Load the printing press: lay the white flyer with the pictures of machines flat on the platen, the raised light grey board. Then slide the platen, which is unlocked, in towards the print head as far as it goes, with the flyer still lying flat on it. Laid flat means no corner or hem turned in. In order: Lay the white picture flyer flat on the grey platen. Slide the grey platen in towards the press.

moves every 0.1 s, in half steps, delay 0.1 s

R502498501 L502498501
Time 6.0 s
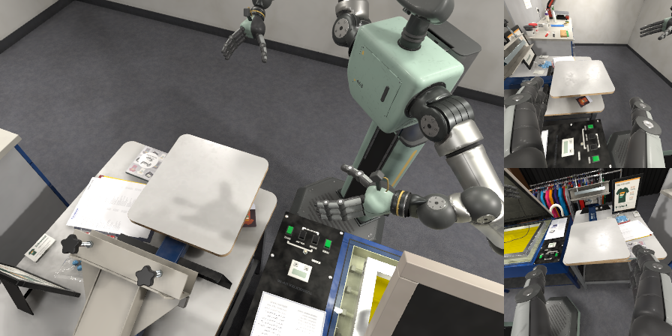C554 R499684505473545415406509534126t500425645i523574647m500574647r477574647e584613587 L557680360423540549553499585126t500576645i523426647m500426647r477426647e670696335

Li500498499r500498499
Li500490495r500490495
Li500486493r500486493
Li500480489r500480489
Li500484491r500484491
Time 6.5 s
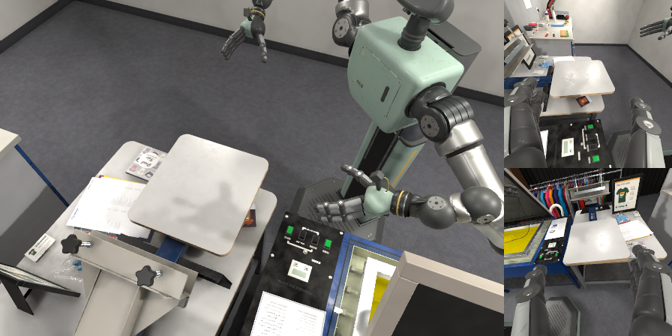C554 R499684505473545415406509534126t500425645i523574647m500574647r477574647e584613587 L557680360423540549553499585126t500576645i523413640m500426647r477413640e670696335

Li500487491r500487491
Li500491492r500491492
hold
hold
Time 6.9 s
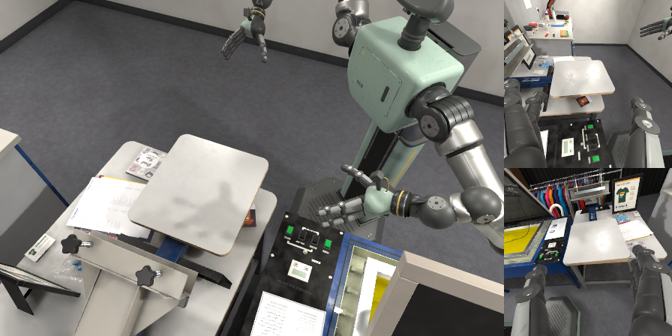C554 R499684505473545415406509534126t500425645i523574647m500574647r477574647e584613587 L557680360423540549553499585126t500576645i523400631m500426647r477400631e670696335

Le509492500
Li500499500r500499500e518482501
Le522476501
Le522474501
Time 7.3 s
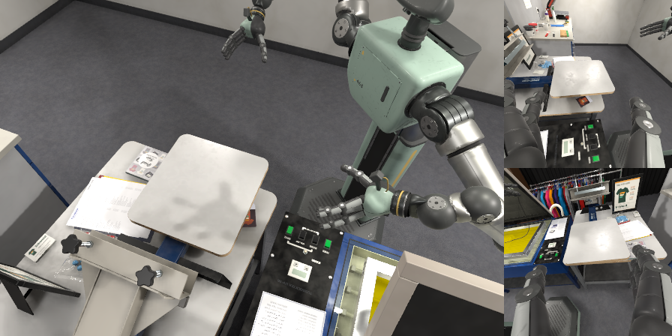C554 R499684505473545415406509534126t500425645i523574647m500574647r477574647e584613587 L557680360423540549553499585126t500576645i523397628m500426647r477397628e674693335

Le522472501
L501500503e520476502
Le517480503
Le517478503
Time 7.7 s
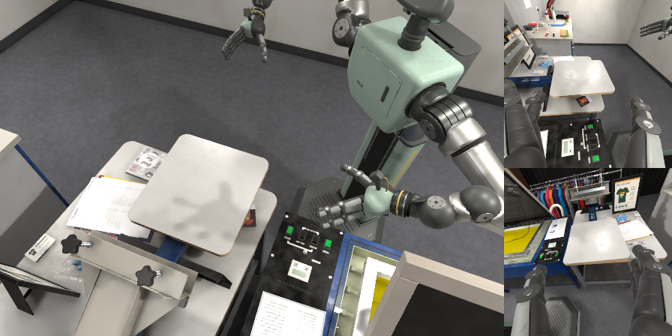C554 R499684505473545415406509534126t500425645i523574647m500574647r477574647e584613587 L557680360423540549553499585126t500576645i523398629m500426647r477398629e678688335

Le515476502
hold
L498504499499498506500t500497500m500503500e512500507
L491514492497490514500t500494500m500507500e521520516
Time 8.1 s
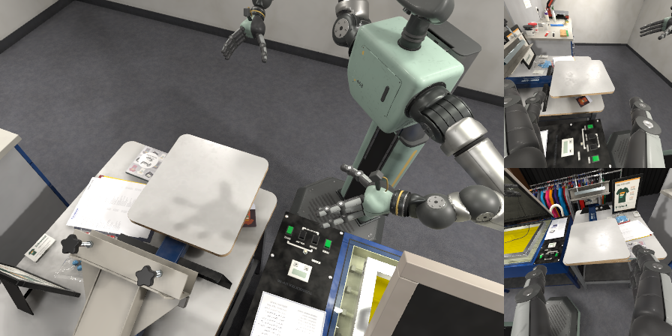C554 R499684505473545415406509534126t500425645i523574647m500574647r477574647e584613587 L557680360422539548553500585126t500575645i523398629m500427647r477398629e681685336

L480530482491480525500t500491500m500510500
L468546471485468535500t500489500m500511500
L460560461483456539500t500490500m500511500
L455570457482446536500t500492500m500511500
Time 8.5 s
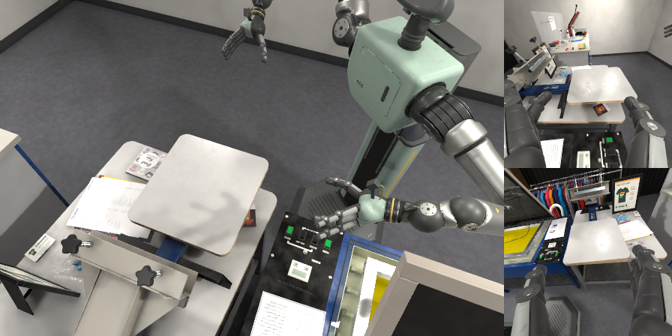C554 R499684505473545415406509534126t500425645i523574647m500574647r477574647e584613587 L551688354408526530535517592110t500565645i523398629m500438647r477398629e686693341

L456574455483440527500t500494500m500504500
L460574457485438515500t500494500m500504500
L461578455489438503500t500499500
L461584455491438491500t500502500i500502502m500507500r500502502
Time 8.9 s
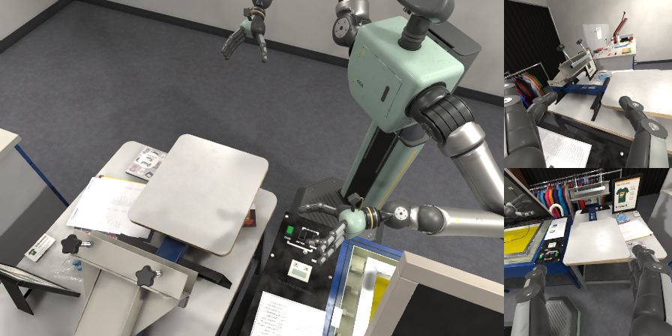C554 R499684505473545415406509534126t500425645i523574647m500574647r477574647e584613587 L540706342403512480485532594095t500558646i523398629m500446647r477398629e684715353

L461586460495440481500t500502499i500500499m500501500r500500499
L464578471499452474500t500498499e395598544
L468568480501464469500t500498499i500499499m500501500r500499499e395564524
L471562479504468468500m500499500e390546516
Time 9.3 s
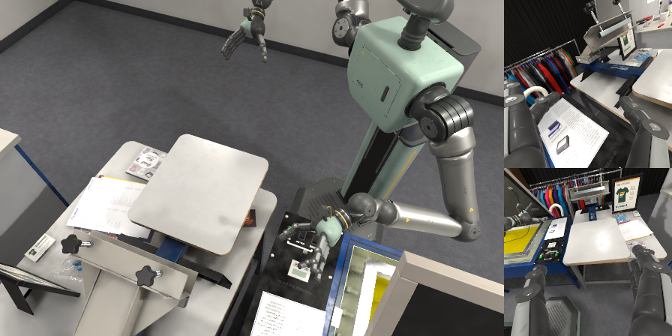C554 R498684505473545415406509534126t500425645i523574647m500574647r477574647e584613587 L533722335418525449460538583093t500558645i523401632m500447647r477401632e669733360

L472562480506472464500t500499500m500501500e382524498
L472564484509474459500t500497500i500496496m500499500r500496496
L471566482511476456500
L470572476515480449500
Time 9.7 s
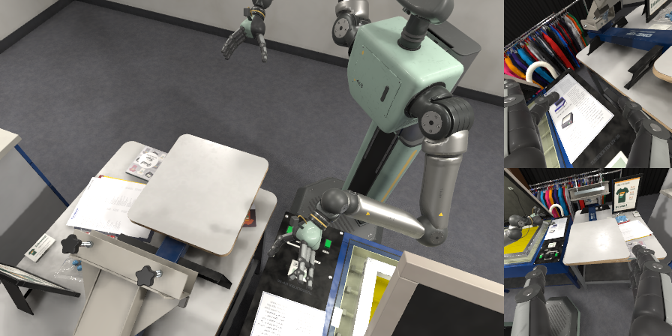C554 R498684505473545415406509534126t500425645i523574647m500574647r477574647e585613587 L525738331442551437457547577091t500556645i523400631m500448647r477400631e638734355

L468576475519484442500i500498498r500498498
R504498500 L467574481522488439500
L472564489522494444500
L480548495520498456500
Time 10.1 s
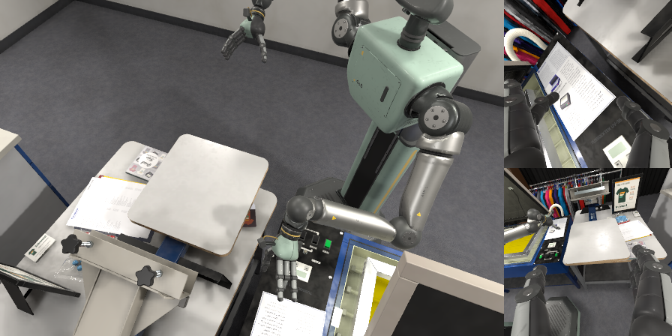C554 R498684505473545415406509534126t500425645i523574647m500574647r477574647e585613587 L518756327477579443472551581090t500555645i523401632m500447647r477401632e615730356

L488530498516500472500
L497514498508502486500
hold
hold
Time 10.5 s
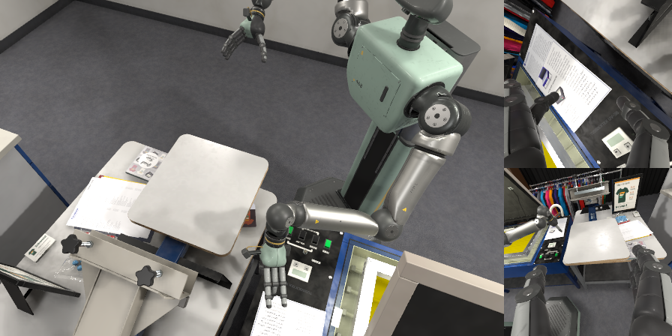C554 R498684505473545415406509534126t500425645i523574647m500574647r477574647e585613587 L517760327488585448480549585090t500555645i523401632m500447647r477401632e608730360

hold
hold
hold
hold
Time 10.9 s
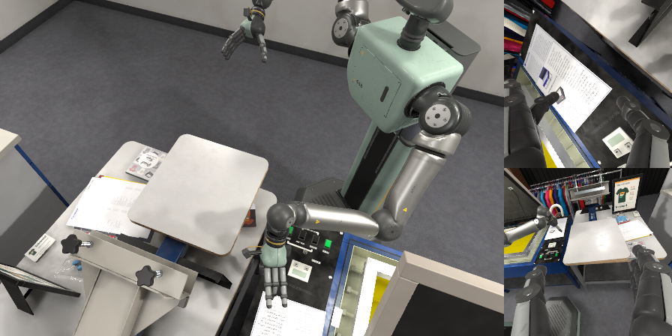C554 R498684505473545415406509534126t500425645i523574647m500574647r477574647e585613587 L517760327487585448480549585090t500555645i523401632m500447647r477401632e608730360

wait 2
L502506497501492503500
L500518496501486503500
L494530494502478505500
L490538494501472507500
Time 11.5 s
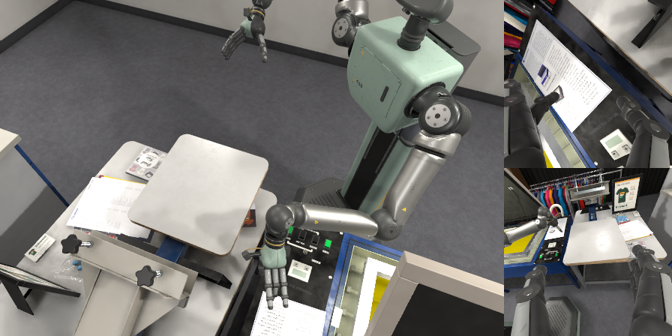C554 R498684505473545415406509534126t500425645i523574647m500574647r477574647e585613587 L517763326490585448473548583090t500555645i523401632m500447647r477401632e606730361

L490544494501468507500
L491546492501466507500
L492548493501470507500
L493552496501478507500
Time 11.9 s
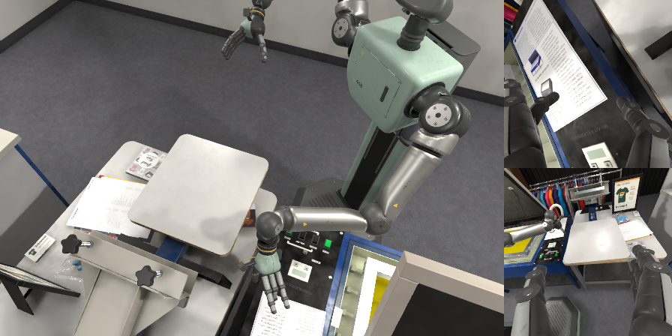C554 R498684505473545415406509534126t500425645i523574647m500574647r477574647e585613587 L514773325499585447451546574090t500555645i523401632m500447647r477401632e598730367

L498560499500488504500
L503564499
L503552499
L503542499
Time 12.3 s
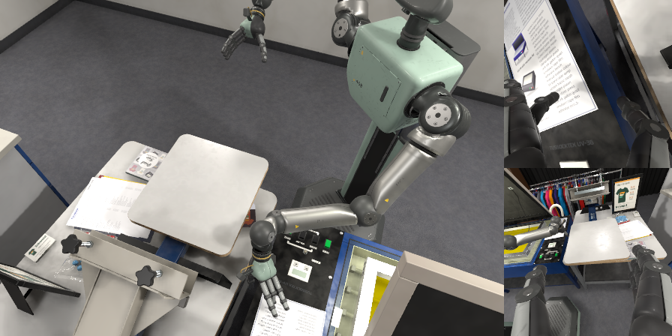C554 R498684505473545415406509534126t500425645i523574647m500574647r477574647e585613587 L513786325501585447444544570090t500555645i523401632m500447647r477401632e595733375

L503532499
L502522501500502500500
L502510505500514500500
L501502510498528499500
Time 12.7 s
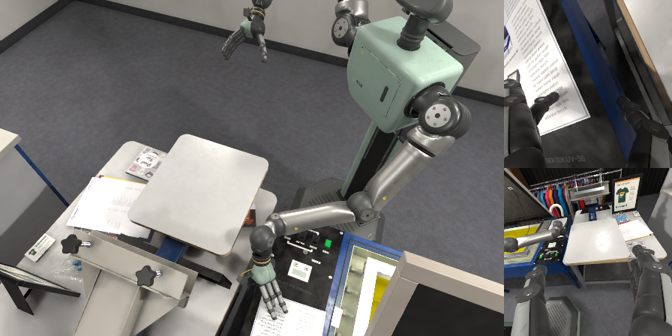C554 R498684505473545415406509534126t500425645i523574647m500574647r477574647e585613587 L513793325500585447445544571090t500555645i523401632m500447647r477401632e596735378

L500500512498534495500
L498502512499534493500
L495502513500534491500
L494502515499536490500
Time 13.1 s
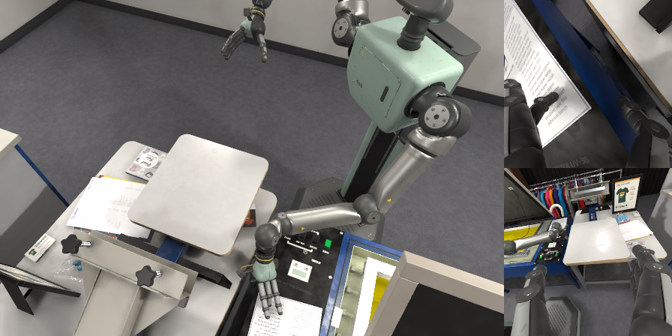C554 R499684505473545415406509534126t500425645i523574647m500574647r477574647e585613587 L512793328491585448466547582091t500555645i523401632m500446647r477401632e603738378

L492500514498534492500
L494500510498532492500
L495500509498530492500
L493500508498526492500
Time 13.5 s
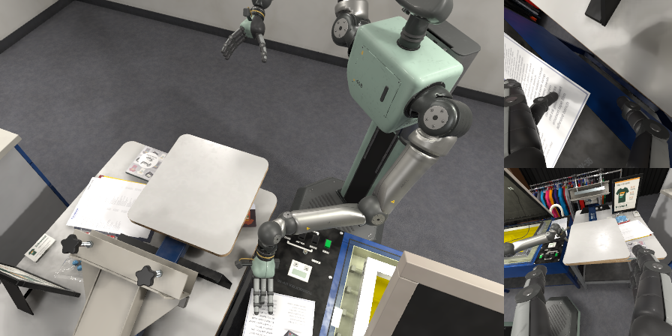C554 R498684505473545415406509534126t500425645i523574647m500574647r477574647e585613587 L510794331483585449491550586091t500555645i523401632m500446647r477401632e606740378

L494500506497522494500
L495500504498518495500
hold
hold
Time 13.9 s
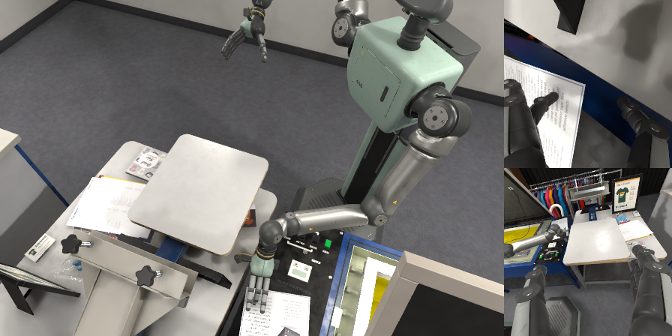C554 R498684505473545415406509534126t500425645i523574647m500574647r477574647e585613587 L509794332480585451507551586091t500555645i523401632m500446647r477401632e607741378

hold
L502492501
L500484500499502502500t500498500m500502500
L497484496495506504500t500495500m500505500
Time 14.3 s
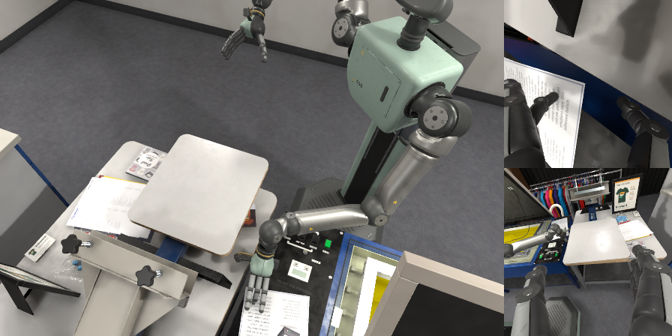C554 R498684505473545415406509534126t500425645i523574647m500574647r477574647e585613587 L508792332479585451507552585090t500555645i523401632m500447647r477401632e608741377

L497492494490508506500t500492500m500508500
L497494494486510508500t500489500m500510500
L495494493486510508500m500511500
L495494493489510508500t500493500m500512500
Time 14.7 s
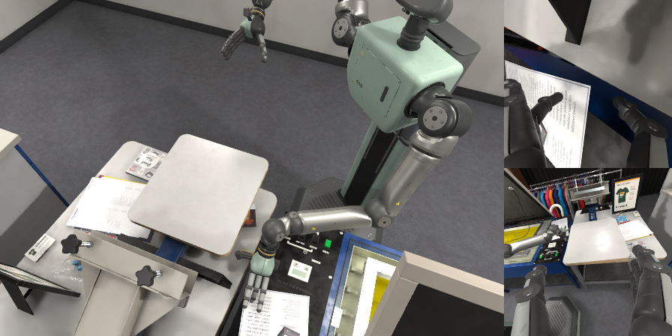C554 R498684505473545415406509534126t500425645i523574647m500574647r477574647e585613587 L507791331472579445510559580072t500546645i523401632m500457647r477401632e611741375

L494494494489508508500t500495500m500512500
L496496495489508508500t500495500m500512500e514498487
L497496496490508506500t500493500m500512500
L497496496493508505500t500491500m500512500
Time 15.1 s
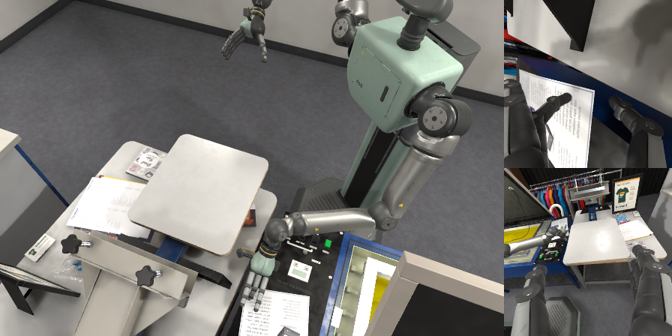C554 R498684505473545415406509534126t500425645i523574647m500574647r477574647e585613587 L505790330464572441512566574053t500540645i523401632m500470647r477401632e614741373

L497496496493506505500t500489500m500512500
L497496496494504503500t500488500m500511500
L499498497495504504500t500488500m500506500
L501498498t500488500m500505500
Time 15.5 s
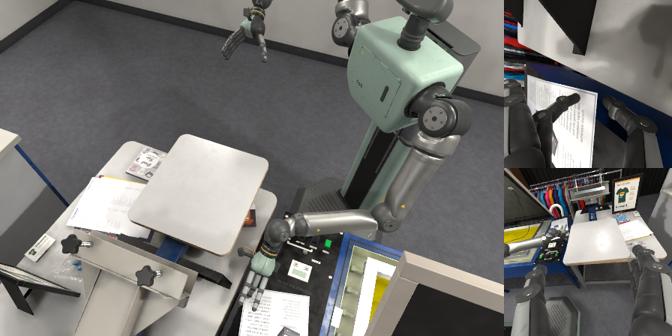C554 R498684505473545415406509534126t500425645i523574647m500574647r477574647e585613587 L504789329460569439513570570029t500529645i523401632m500483647r477401632e616741372

L501498498499502502500t500488500
Lt500498499i500498498m500507498r500498498
Lt500499500i500497497m500501500r500497497
Lt500498500m500501500
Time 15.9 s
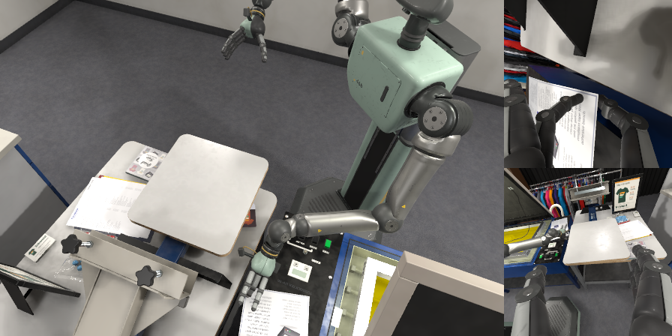C554 R498684505473545415406509534126t500425645i523574647m500574647r477574647e585613587 L504789329459568439513570570017t500521645i523401633m500487646r477401633e616741372

Lt500496500m500503500
Lt500495500m500505500
Lt500495500
Lt500495500m500504500
L503498499t500495500m500505500
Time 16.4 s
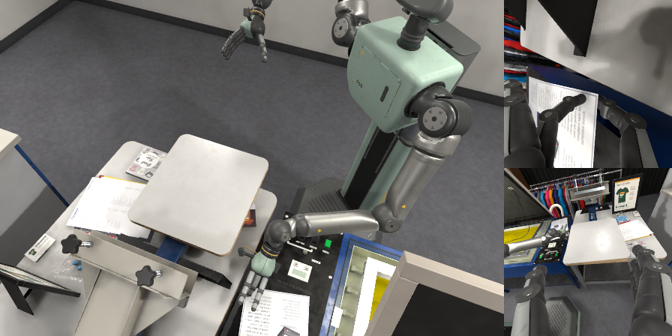C554 R498684505473545415406509534126t500425645i523574647m500574647r477574647e585613587 L504789329459568439513570570008t500516645i523401633m500491646r477401633e616741372

Lt500495500
Lt500495500m500505500
Lt500495500m500505500
Lt500495500m500505500
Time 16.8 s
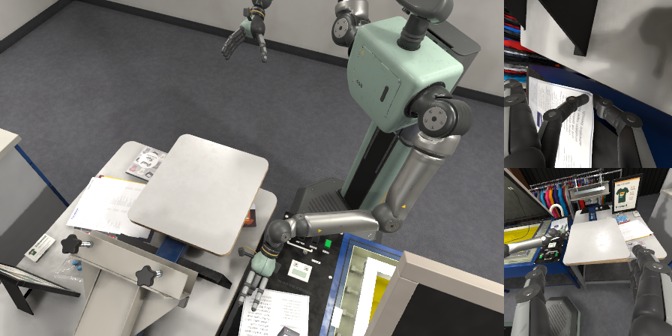C554 R498684505473545415406509534126t500425645i523574647m500574647r477574647e585613587 L504789329459568439513570570000t500512645i523401633m500495647r477401633e616741372

Lt500494500
Lt500493499m500505499
Lt500495498m500507497
Lt500494497i500499499m500511496r500499499
L503496499t500494497i500501500r500501500
L504482493t500493497i500501501r500501501
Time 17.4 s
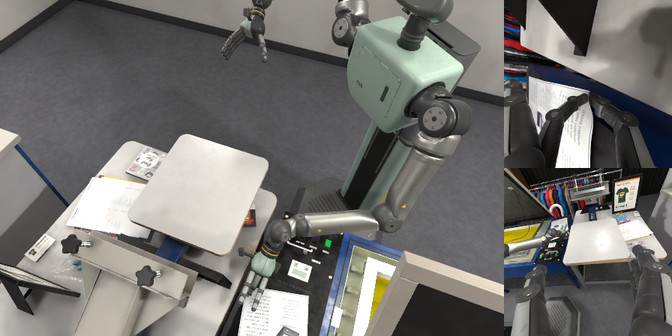C554 R498684505473545415406509534126t500425645i523574647m500574647r477574647e585613587 L504789329459568439513570570000t500511646i523403634m500495648r477403634e616741372

L505466487497500501500
L506448481497502501500i500499499r500499499
L508436477497502501500
L509430475499502502500
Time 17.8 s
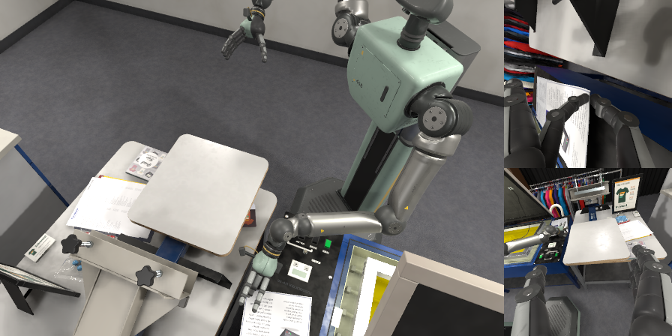C554 R498684505473545415406509534126t500425645i523574647m500574647r477574647e585613587 L505779325458567438513572569000t500511646i523404635m500495649r477404635e618740368

L508430477499502502500i500502501r500502501
L508426482497502501500i500503502r500503502
L506422485496502503500i500504503r500504503
L505412491496504503500i500503502r500503502
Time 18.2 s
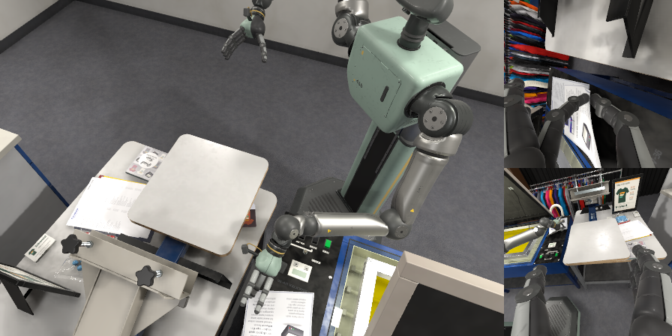C554 R498684505473545415406509534126t500425645i523574647m500574647r477574647e585613587 L506763321456565438513573567000t500511646i523407636m500495649r477407636e620738364

L507404495497504501500
L507394499496504503500
L505398507496504503500
L505400516495502502500
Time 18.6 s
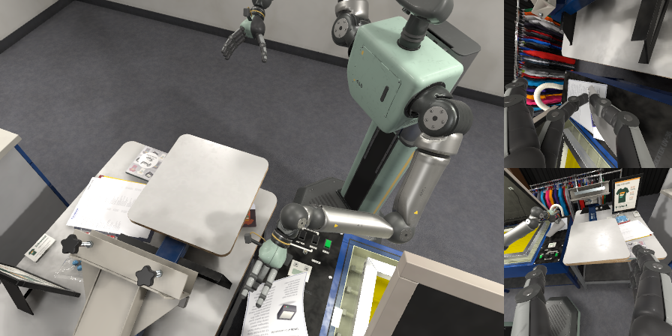C554 R498684505473545415406509534126t500425645i523574647m500574647r477574647e585613587 L507741321453563438514575564000t500511646i523409638m500495649r477409638e619734359

L503402527497502501500
L505406540497504501500
L505412549499506502500
L506422551500504500500
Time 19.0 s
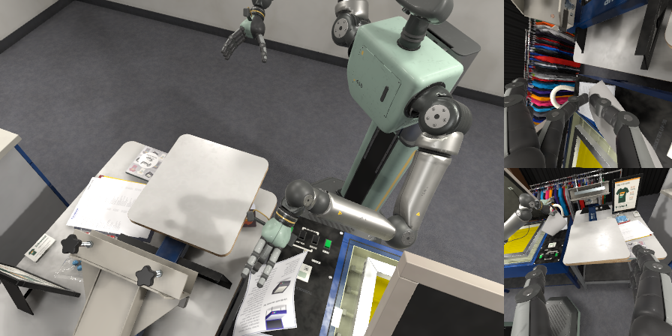C554 R498684505473545415406509534126t500425645i523574647m500574647r477574647e585613587 L508720329450560438516577562000t500511646i523409638m500495649r477409638e614726352

L504430550500504500500
L505448537
L504466525500502500500e483492502
L503482511
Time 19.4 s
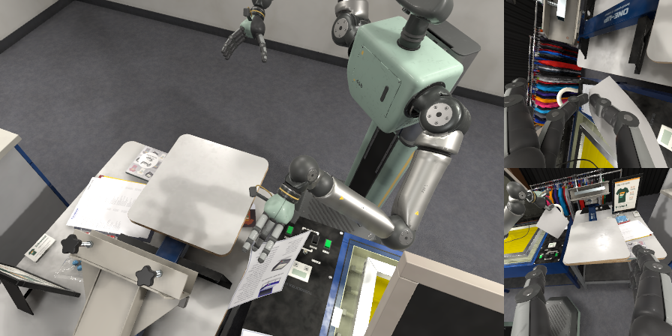C554 R498684505473545415406509534126t500425645i523574647m500574647r477574647e585613587 L508709337449560438517577561000t500511646i523409638m500495649r477409638e610721350

hold
hold
hold
hold
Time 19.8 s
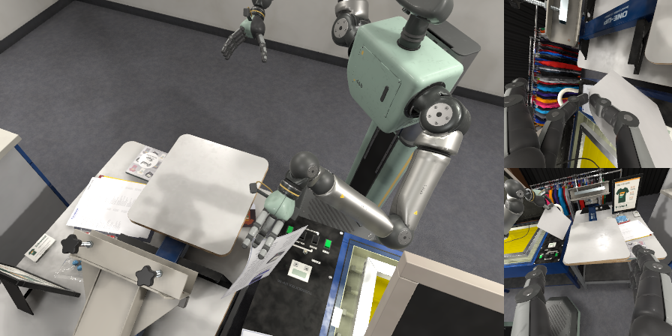C554 R498684505473545415406509534126t500425645i523574647m500574647r477574647e585613587 L508708338449560439517577561000t500511646i523409638m500495649r477409638e609721350

hold
hold
hold
hold
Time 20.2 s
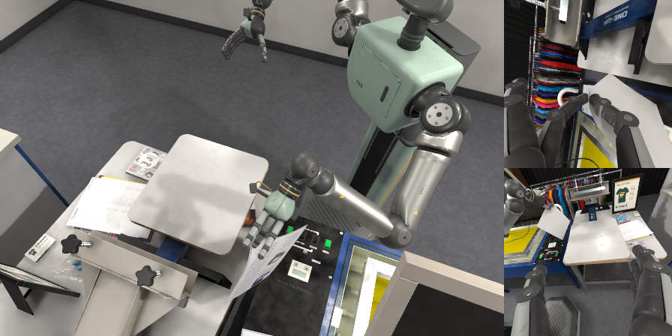C554 R498684505473545415406509534126t500425645i523574647m500574647r477574647e585613587 L508708338449560439517577561000t500511646i523409638m500495649r477409638e609721350

hold
hold
L496502516500502500500
L488508537498504499500
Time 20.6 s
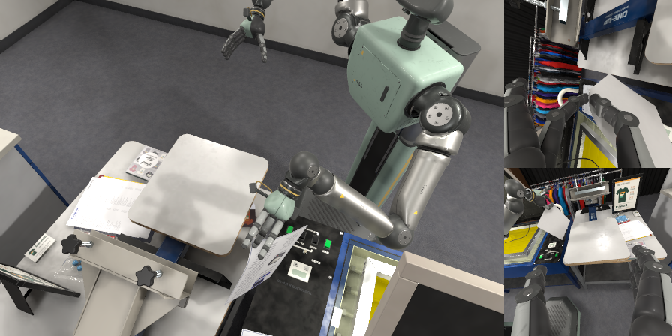C554 R498684505473545415406509534126t500425645i523574647m500574647r477574647e585613587 L508708339449560439517577561000t500511646i523409638m500495649r477409638e609721350

L479514562497506501500
L473516577497508501500
L467520592498510499500
L464522597498510499500
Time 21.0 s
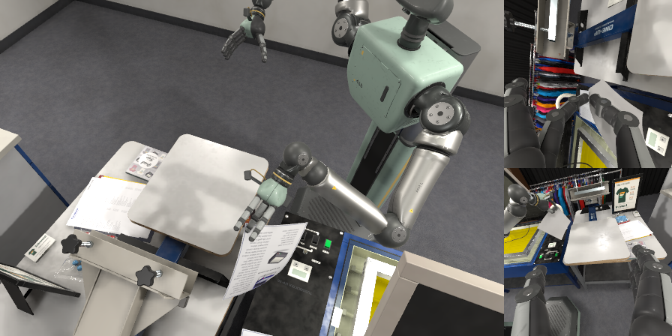C554 R498684505473545415406509534126t500425645i523574647m500574647r477574647e585613587 L501712355446559440521578558000t500511646i523409638m500495649r477409638e603718351

L464522597498508499500
L467524596498510499500
L468526594497512501500
L470530595497514501500
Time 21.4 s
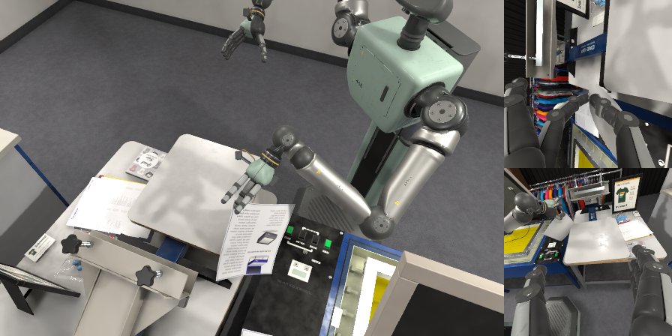C554 R498684505473545415406509534126t500425645i523574647m500574647r477574647e585613587 L493718377442558443525580555000t500511646i523409638m500495649r477409638e593714356

L471534594497518501500
L473538593498524499500
L475540589498526499500
L478544589497526501500
